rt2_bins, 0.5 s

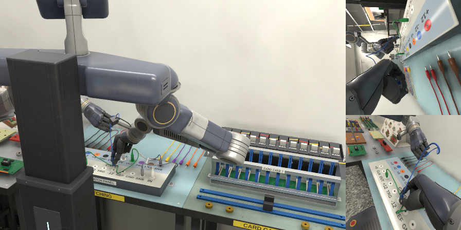R 267 33 83, -29 29 -91, 77 63 -5, 0, tips 11 37 124, 16 56 125, 7 45 63, -10 43 56, -22 42 51. L 471 142 100, 49 -62 -62, 79 62 0, 0, tips 17 -38 106, 19 -51 108, 6 -45 63, -10 -43 56, -22 -42 51. Base. Camera -829 -551 787, 88 28 -39, 31 -95 1

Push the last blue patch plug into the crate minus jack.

0 128 129 121 128 128 128 255 128 128 128 128 128 128 128 128 128 128 128 128 128 128 128 128 128 128 128 128 128 255 128 128 128 128 128 128 128 128 128 128 128 128 128 128 128 128 128 128
